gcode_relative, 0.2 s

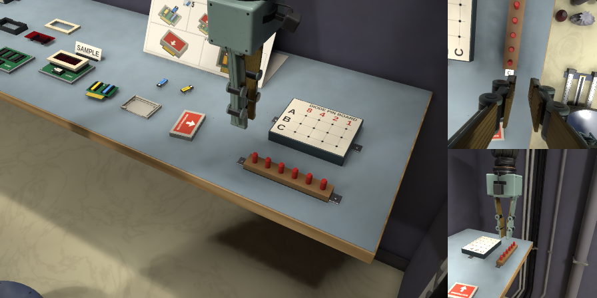R 605 583 1018, -1 -2 -100, 0 -100 2, 22. Camera 891 49 1514, -38 60 -70, 86 51 -3

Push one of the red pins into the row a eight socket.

G91 G1 X2.9 Y12.6 Z-28.0
